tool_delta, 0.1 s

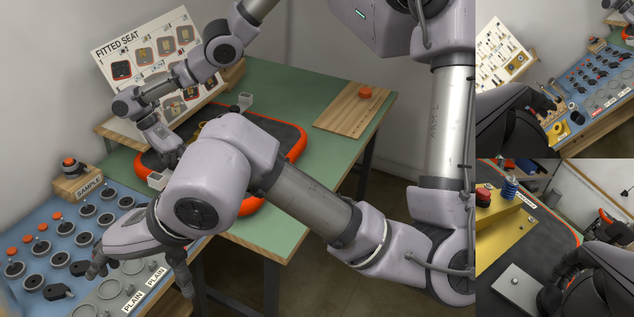R -213 813 1018, 0 100 0, 86 0 -51, 46, tips 15 16 124, 23 77 125, 5 77 125, -11 40 66, -27 38 59. L -131 488 375, -4 100 -8, 87 0 -49, 96, tips 15 12 123, 26 -105 124, 5 -106 125, -16 -106 122, -40 -102 103. Base. Camera 893, -2 62 79, 100 3 0

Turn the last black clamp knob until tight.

R500500500500500500492t500505500i500495500m500496500r500500499l500500500 L500500500t500500500i500500500m500500500l500500500 B500500500
